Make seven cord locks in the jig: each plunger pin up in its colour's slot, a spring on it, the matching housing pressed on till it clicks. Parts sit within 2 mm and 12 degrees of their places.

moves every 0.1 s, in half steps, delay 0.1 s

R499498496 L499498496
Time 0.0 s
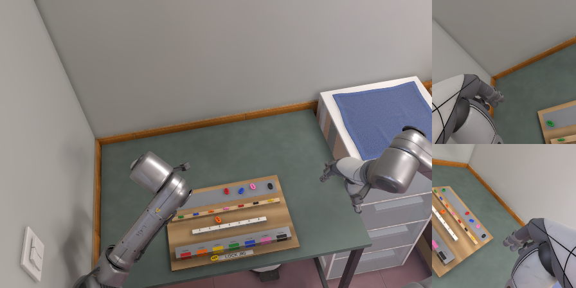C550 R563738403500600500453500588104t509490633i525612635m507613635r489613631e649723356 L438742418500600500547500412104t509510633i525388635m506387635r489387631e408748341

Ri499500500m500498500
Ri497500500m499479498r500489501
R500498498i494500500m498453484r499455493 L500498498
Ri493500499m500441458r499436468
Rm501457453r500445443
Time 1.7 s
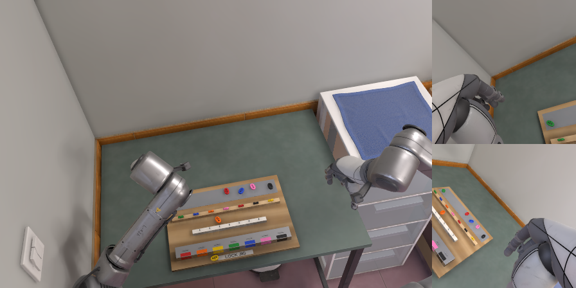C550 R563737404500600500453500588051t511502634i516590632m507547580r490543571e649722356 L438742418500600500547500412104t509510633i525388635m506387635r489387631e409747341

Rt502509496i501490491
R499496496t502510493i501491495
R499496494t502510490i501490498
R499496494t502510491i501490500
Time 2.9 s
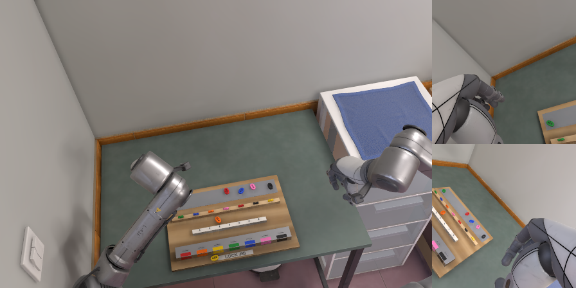C550 R562737403500600500453500588009t517533622i518567624m507547580r490543571e649722356 L438742418500600500547500412104t509510633i525388635m506387635r489387631e409747341

R499496496t500502499i501496499
R499490496t500501500i500499500e500492500 L498490498e500492500
R501478496t500502500i500498499e500480500 L499478496e500480500
R501466496t501506499i501495498m500500498r500501498e500466500 L499466496e500468500
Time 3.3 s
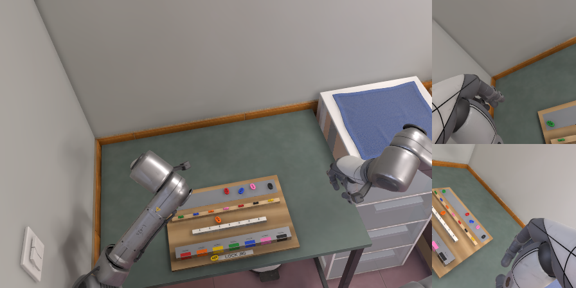C550 R563735403500600500453500588006t517534622i519565624m507547580r490543571e649720356 L438740418500600500547500412104t509510633i525388635m506387635r489387631e408745341

R499456496t500501500i500501500m500500501r499500500e500456502 L499456496e502460502
R498448498m500500501r500500501e497452504 L498448498e503454505
R498452498e497456504 L500452498e504456503
R500454498e500456502 L500454498e502456500
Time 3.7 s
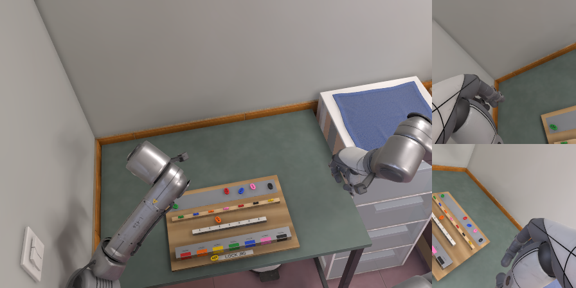C550 R562725403500600500453500588004t517536622i519565623m507547580r489543572e649711357 L438731418500600500547500412104t509510633i525388635m506387635r489387631e409736341

R501452496e500452500 L499452496e500454500
R499450496e500452500 L499452496e500454500
R499454496e500454500 L499454496e500456500
R498456498e500456500 L499456496e502456500
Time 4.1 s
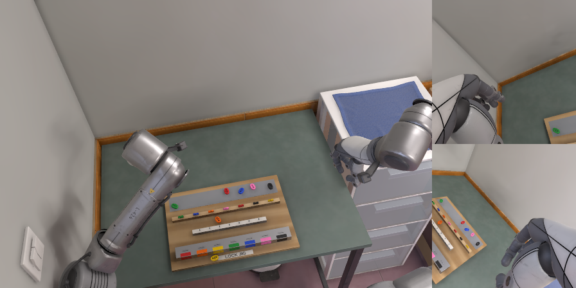C550 R563715403500600500453500588005t517536622i519566624m507547580r490543572e649702357 L438721418500600500547500412104t509510633i525388635m506387635r489387631e409727341

R498456498e500456500 L498456498e502456500
R499454496e500454500 L500454498e502454500
R499450496e500452500 L501450496e500452502
R501458496e500458500 L499458496e500460500
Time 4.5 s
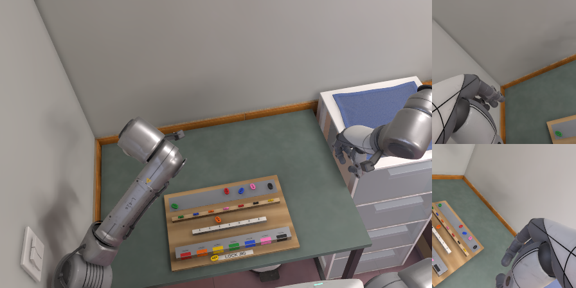C550 R562706403500600500453500588005t517536622i519566624m507547580r490543572e649692357 L438711418500600500547500412104t509510633i525388635m506387635r489387631e409717341

R501458496e500458500 L499460496e502460500
R498456498e500456500 L498458498e502458500
R498460498e500458500 L501460496e500460500
R499472496e500468498 L499472496e500470498
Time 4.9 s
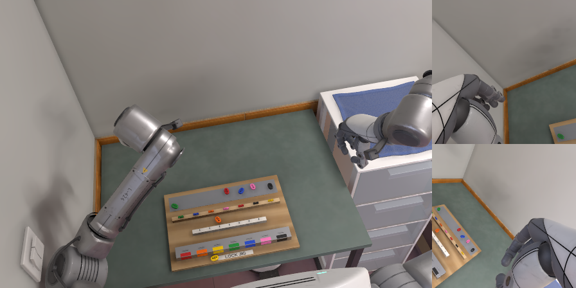C550 R562698403500600500453500588005t517536622i519566624m507547580r490543572e649684357 L438703418500600500547500412104t509510633i525388635m506387635r489387631e409709341

Le500484498
hold
L498498498
hold
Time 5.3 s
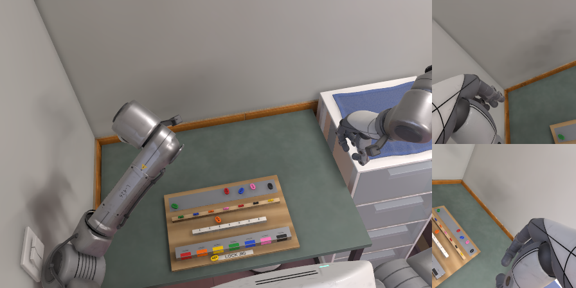C550 R563696403500600500453500588005t517536622i519566624m507547580r490543572e649682356 L438702418500600500547500412104t509510633i525388635m506387635r489387631e408707341

hold
hold
L503486496504502499500
L509452495515506496500
L517398493529514495500e510482512
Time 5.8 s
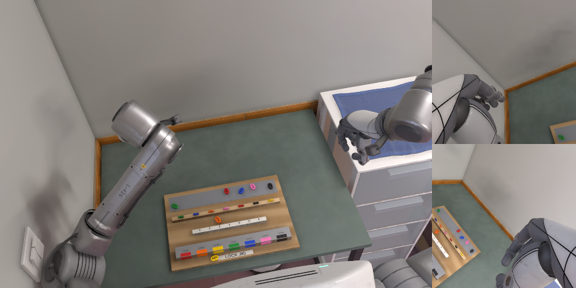C550 R563696403500600500453500588005t517536622i519566624m507547580r490543572e649682356 L439700418500600502546501411104t509510633i525388635m506387635r489387631e408706341

L523342483546522491500e519474519
L522298465560526489500e521466522
L514262435574526492500e523456524
L500246401584524491500e526456524
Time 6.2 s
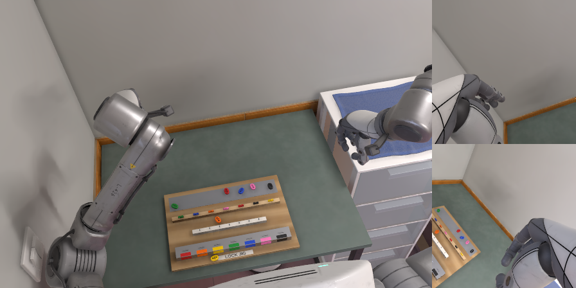C550 R562696403500600500453500588005t517536622i519566624m507547580r490543572e649682356 L443665415509593536533531411104t509510633i525388635m506387635r489387631e412700345

L478252369588518492500e525456522
L456280347588510492500e521458518
L441318337584504493500e524464516
L436364342574498492500e524472514
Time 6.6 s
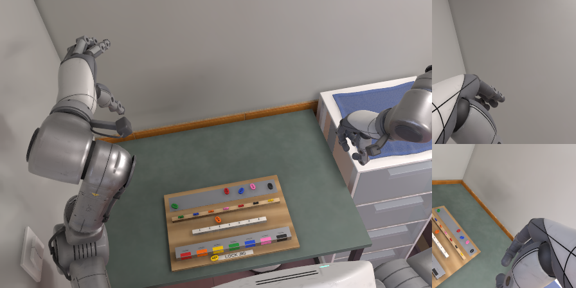C550 R563696403500600500453500588005t517536622i519566624m507547580r490543572e649682356 L437611386520548585527581448104t509510633i525388635m506387635r489387631e417690349

L441406363558494491500e518476511
L456442398541494494500e517484509
L473470439525496496500e510494504
L488488474e504500501
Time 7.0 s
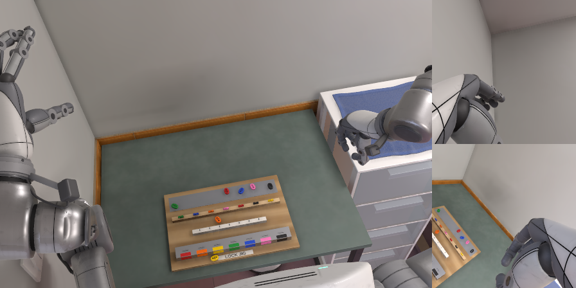C550 R562696403500600500453500588005t517536622i519566624m507547580r490543572e649682356 L428596366519519596532591475104t509510633i525388635m506387635r489387631e419686351

hold
hold
hold
L499498494
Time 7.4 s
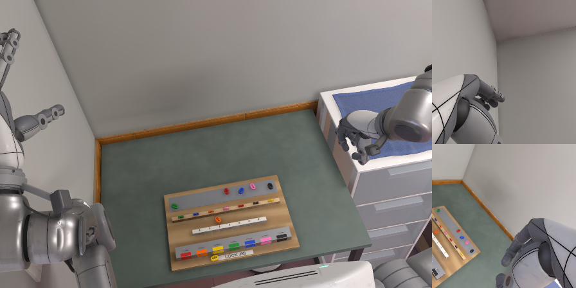C550 R562696403500600500453500588005t517536622i519566624m507547580r490543572e649682356 L427595365519517597533592477104t509510633i525388635m506387635r489387631e419686351

hold
L499498494
L497496491
L498496489
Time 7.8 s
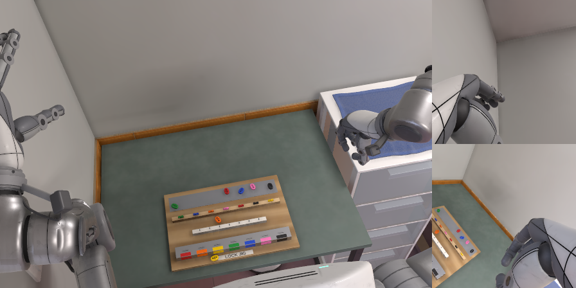C550 R563696403500600500453500588005t517536622i519566624m507547580r490543572e649682356 L427595364519517597533592478104t509510633i525388635m506387635r489387631e419686351

hold
hold
hold
B500498502
B501489507
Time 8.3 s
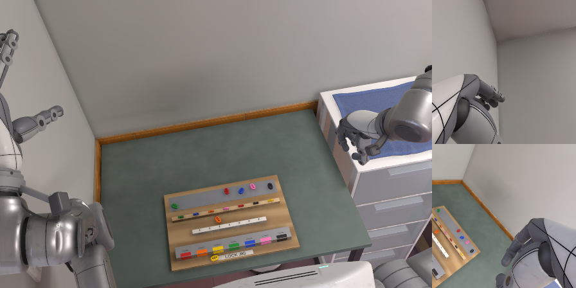C550 R562696403500600500453500588005t517536622i519566624m507547580r490543572e649682357 L427595364519517597533592478104t509510633i525388635m506387635r489387631e419685351

B502477515
B503465524
B504455531
B505447535
